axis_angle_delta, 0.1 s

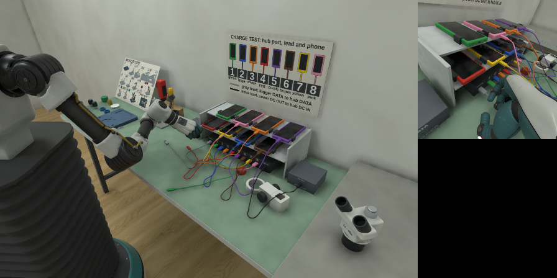R 403 -540 825, 41 -16 -90, -28 -96 4, 11, tips 17 28 107, 17 66 108, 6 43 74, -10 40 66, -22 39 60. Base. Camera -634 -709 1442, 85 8 -52, 7 -100 -4

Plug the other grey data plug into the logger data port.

position: 0.3 3.8 0.0; rotation: 0.08 -0.01 1.00 15.5; thumb: -0.1 0.0 0.0; index: 0.0 0.0 0.0; middle: 0.0 0.0 0.0; ring: 0.0 0.0 0.0; little: 0.0 0.0 0.0
base: 0.0 0.0 0.0
